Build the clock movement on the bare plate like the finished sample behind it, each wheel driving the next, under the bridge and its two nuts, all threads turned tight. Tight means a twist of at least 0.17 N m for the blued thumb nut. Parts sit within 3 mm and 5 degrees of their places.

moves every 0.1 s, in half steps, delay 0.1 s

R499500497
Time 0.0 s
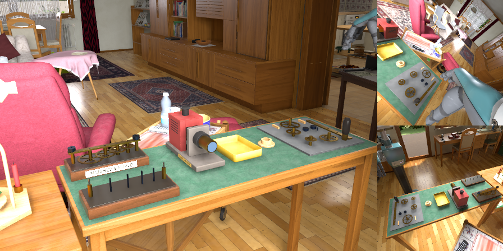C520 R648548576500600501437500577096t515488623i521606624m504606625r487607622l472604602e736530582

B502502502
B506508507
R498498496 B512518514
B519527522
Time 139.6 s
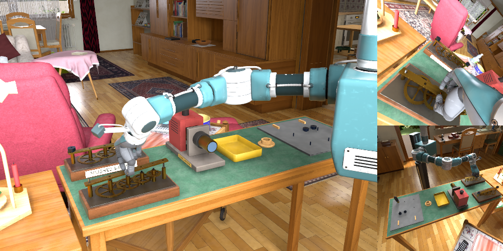C520 R454619484500600500454500589006t517532607i518560608m507545563r490542556l478542551e533564512

hold
R502500501500498500500
hold
hold
R502498501
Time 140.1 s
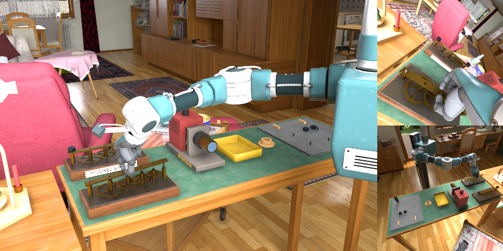C520 R454619484500600500452500588006t517532607i518560608m507545563r490542556l478542551e533564512

hold
R503498499
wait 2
R503500499t502510494i502489494
R503504499
R503506499
R503510499
R501514498
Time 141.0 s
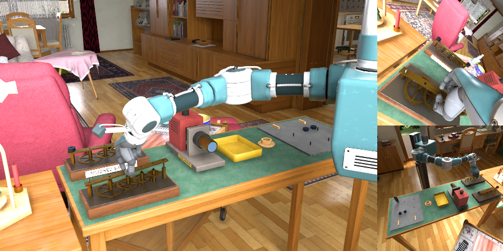C520 R454619484500600500452500588006t517532607i518560608m507545563r490542556l478542551e533564512

R501498498
hold
hold
hold
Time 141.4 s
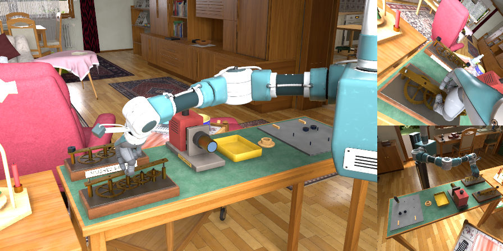C520 R454619484501600500452500588006t517532607i518560608m507545563r490542556l478542551e533565512

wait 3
R503500499
R503500499500502500500
hold
R504500498
hold
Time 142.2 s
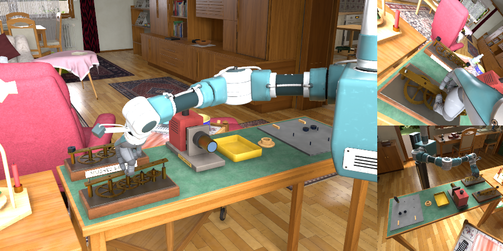C520 R454619484500600500453500588006t517532607i518560608m507545563r490542556l478542551e533565512

R504502498500502500500
hold
hold
hold
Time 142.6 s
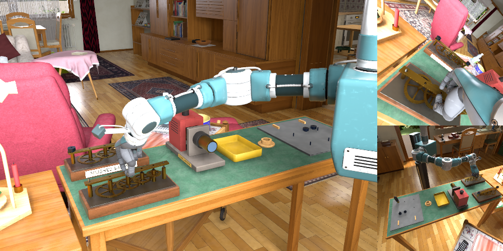C520 R455620484501600500454501589006t517532607i518560608m507545563r490542556l478542551e533565512

R501500498502502501500
hold
R502502497500502500500
hold
hold
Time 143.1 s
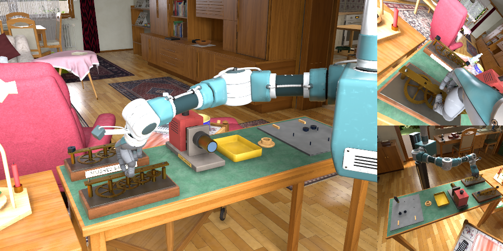C520 R455620484500600500455500589006t517532607i518560608m507545563r490542556l478542551e533565511

hold
R503500499
R503502499
R503504499
R503506499
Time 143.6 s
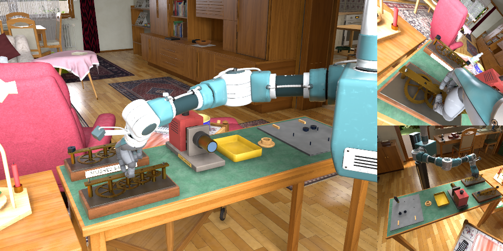C520 R455621484500600500455500589006t517532607i518560608m507545563r490542556l478542551e533566511

R503506499
R501498498
hold
hold
hold
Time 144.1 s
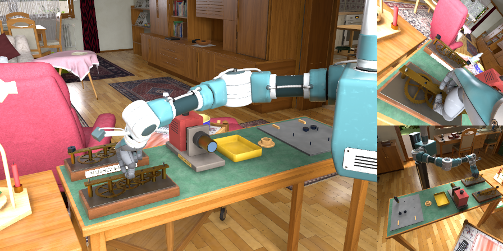C520 R455621484500600500455500589006t518532607i518560608m507545563r490542556l478542551e533566511

R503498499
hold
Rt502509495i502490495
Rt501505498i501495498
Rt500499500i500500501
R501500498i500501500
Rt500498500i500502500
Rt500497500i500503500
Rt500495500i499506500m500499503r500499502l500499501
Rt500495500i499507499m500499506r500497503l500499504
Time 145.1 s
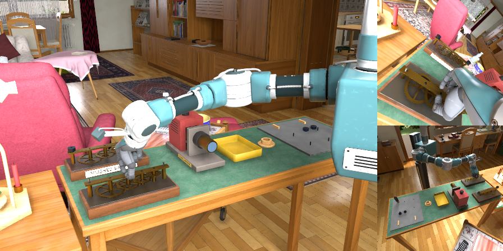C520 R455621484500600500455500589011t518528607i518563609m507544563r490542556l478541551e533566511

Rr500498506l500499503
Rt499499500m500500506r500499504l501499505
Rm500500506r500500503l501499504
Rr500500502l501499504
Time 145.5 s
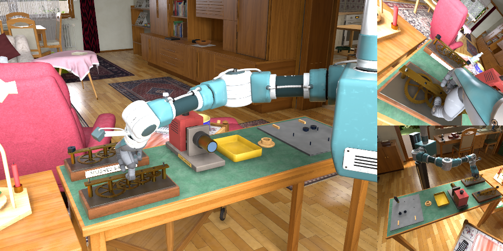C520 R455621484500600500455500589016t517525607i517569607m507543570r490540562l478540556e533566511

Rr500500502
Rr500500502
Rr500500502l500500501
Rr500500502
R503496499t500497499i500503500
R503488499t499491501i499509500
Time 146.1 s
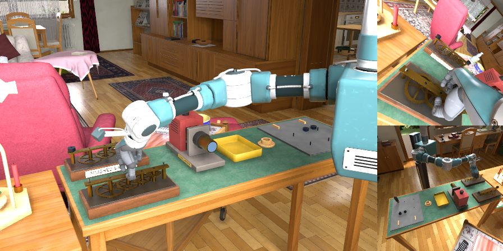C520 R455621484500600500455500589016t517525607i517569607m507543574r490540565l479539560e533566511

R501476498t498489503i498511503
R501458498
R501448498
R503454499
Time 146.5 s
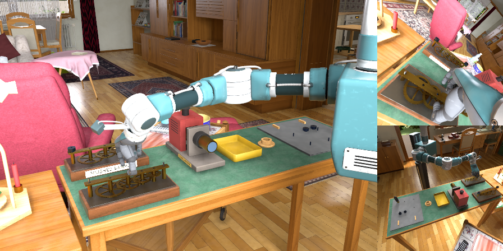C520 R455614484500600500455500589033t515514610i515580610m507543574r490540566l479539560e533563512

R501470498
R501484498
hold
hold
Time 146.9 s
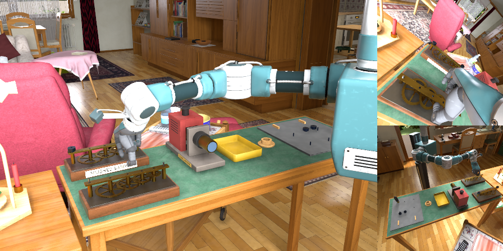C520 R455610484500600500455500589033t515514610i515580610m507543574r490540566l479539560e533561512

hold
Rt501499501i500501502m500500501
Rt501495507i501508509m499501514
Rt502487513i504517514m498512535
Rt499480512i504521510m499542547
Rt498481506i506515504m501555535
